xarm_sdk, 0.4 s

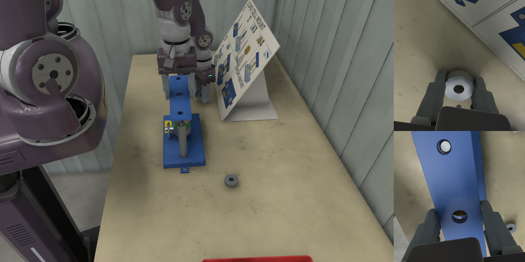R 336 -15 180, -1 0 -100, 96 -28 0, 54. L 469 156 25, 0 0 -100, 23 -97 0, 35. Base. Camera 158 -638 618, 25 70 -67, 93 -36 -2
right.set_servo_cartesian([336.5, -15.0, 180.0, -179.8, 0.3, 73.6])
right.set_gripper_position(487)
left.set_servo_cartesian([468.9, 155.8, 25.5, -179.8, 0.0, 13.5])
left.set_gripper_position(318)
base.move(0.0, 0.0, 0.0)

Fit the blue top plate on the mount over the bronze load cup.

right.set_servo_cartesian([336.0, -15.3, 172.1, -179.8, 0.3, 73.6])
right.set_gripper_position(323)
left.set_servo_cartesian([468.5, 155.9, 25.9, -179.9, 0.0, 13.5])
left.set_gripper_position(230)
base.move(0.1, 0.1, 0.0)
